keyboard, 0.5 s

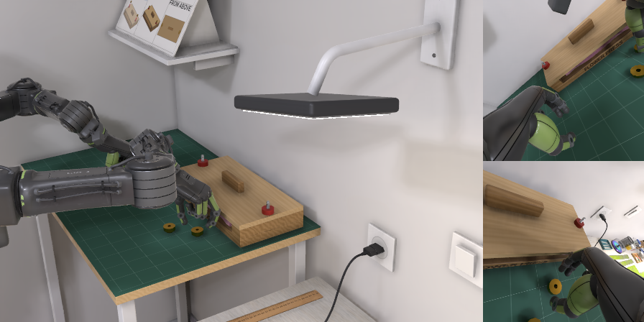R -129 765 1389, -1 100 0, 98 1 -17, 45, tips 15 17 124, 24 77 125, 7 77 125, -10 40 66, -21 39 59. L -324 729 1548, -1 100 0, -86 -1 -51, 34, tips 15 -22 124, 23 -71 126, 6 -72 125, -10 -40 66, -22 -39 59. Base. Camera 805, -1 40 92, 100 3 0

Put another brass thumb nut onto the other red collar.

R> d1 f20 s1
